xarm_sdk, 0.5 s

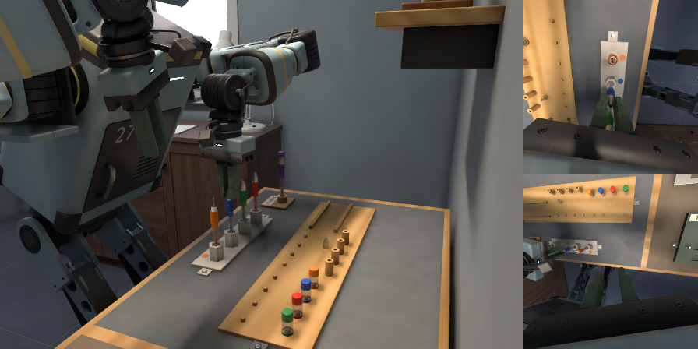R 357 -278 283, 0 25 -97, 24 -94 -24, 26. L 344 -35 123, 0 0 -100, -98 19 0, 13. Base. Camera 742 -757 414, -39 87 -30, 92 40 -2
right.set_servo_cartesian([357.3, -278.3, 283.1, -166.2, -3.4, 13.6])
right.set_gripper_position(201)
left.set_servo_cartesian([343.7, -35.4, 123.4, 179.9, 0.0, -100.8])
left.set_gripper_position(98)
base.move(0.0, 0.0, 0.0)

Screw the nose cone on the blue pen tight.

right.set_servo_cartesian([357.3, -278.3, 282.5, -166.2, -3.5, 13.6])
left.set_servo_cartesian([343.4, -35.4, 122.8, 180.0, -0.1, -126.2])
left.set_gripper_position(0)
